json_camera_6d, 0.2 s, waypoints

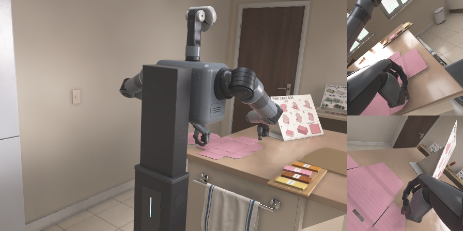R 530 151 1905, -5 97 22, 48 -17 86, 0, tips 17 40 107, 24 51 109, 6 44 69, -13 41 62. L 155 171 1752, -6 98 21, -85 -16 50, 0, tips 17 -39 107, 24 -50 108, 6 -44 69, -13 -41 62. Base. Camera 557, 5 -98 -22
{"right": {"position": [0.530, 0.151, 1.905], "rotation": [-0.876, -0.154, 0.456, 0.478, -0.172, 0.861], "gripper": 0.000, "thumb": [0.017, 0.040, 0.107], "index": [0.024, 0.051, 0.109], "middle": [0.006, 0.044, 0.069], "ring": [-0.013, 0.041, 0.062]}, "left": {"position": [0.155, 0.171, 1.752], "rotation": [-0.519, 0.146, -0.842, -0.853, -0.157, 0.498], "gripper": 0.000, "thumb": [0.017, -0.039, 0.107], "index": [0.024, -0.050, 0.108], "middle": [0.006, -0.044, 0.069], "ring": [-0.013, -0.041, 0.062]}, "base": [0.000, 0.000, 0.000]}

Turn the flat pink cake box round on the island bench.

{"right": {"position": [0.529, 0.159, 1.907], "rotation": [-0.876, -0.154, 0.456, 0.478, -0.171, 0.861], "gripper": 0.000, "thumb": [0.018, 0.042, 0.107], "index": [0.024, 0.049, 0.108], "middle": [0.006, 0.044, 0.069], "ring": [-0.013, 0.041, 0.062]}, "left": {"position": [0.155, 0.178, 1.753], "rotation": [-0.519, 0.146, -0.842, -0.853, -0.157, 0.498], "gripper": 0.000, "thumb": [0.017, -0.040, 0.106], "index": [0.024, -0.049, 0.108], "middle": [0.006, -0.044, 0.069], "ring": [-0.013, -0.042, 0.062]}, "base": [0.000, 0.000, 0.000]}
